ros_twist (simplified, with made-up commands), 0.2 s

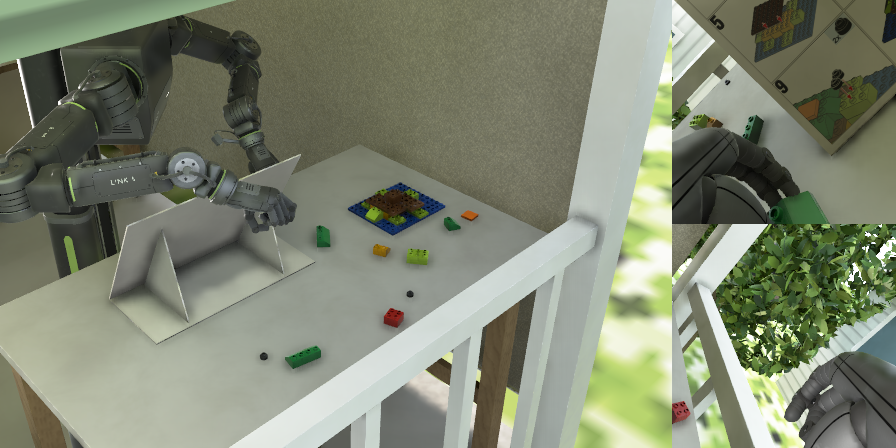R 418 -441 274, 34 0 -94, 94 0 34, 15, tips 14 20 91, 14 59 91, 5 37 62, -8 34 55, -17 33 50. L 334 47 61, 1 0 -100, -64 77 -1, 26, tips 13 -19 104, 20 -58 105, 4 -58 105, -9 -35 47, -18 -35 43. Base. Camera 546 -1660 1077, -1 84 -55, 100 2 0

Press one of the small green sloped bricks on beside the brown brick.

right_twist: {linear: {x: 0.000, y: 0.000, z: 0.000}, angular: {x: 0.00, y: 0.00, z: 0.00}}
right_gripper: {position: 0.015}
right_thumb: {thumb_x: 0.000, thumb_y: 0.000, thumb_z: 0.000}
right_index: {index_x: 0.000, index_y: 0.000, index_z: 0.000}
right_middle: {middle_x: 0.000, middle_y: 0.000, middle_z: 0.000}
right_ring: {ring_x: 0.000, ring_y: 0.000, ring_z: 0.000}
right_little: {little_x: 0.000, little_y: 0.000, little_z: 0.000}
left_twist: {linear: {x: -0.002, y: 0.004, z: 0.013}, angular: {x: 0.00, y: 0.00, z: 0.00}}
left_gripper: {position: 0.011}
left_thumb: {thumb_x: 0.000, thumb_y: 0.000, thumb_z: 0.000}
left_index: {index_x: 0.000, index_y: 0.000, index_z: 0.000}
left_middle: {middle_x: 0.000, middle_y: 0.000, middle_z: 0.000}
left_ring: {ring_x: 0.000, ring_y: 0.000, ring_z: 0.000}
left_little: {little_x: 0.000, little_y: 0.000, little_z: 0.000}
cmd_vel: {linear: {x: 0.000, y: 0.000}, angular: {z: 0.00}}
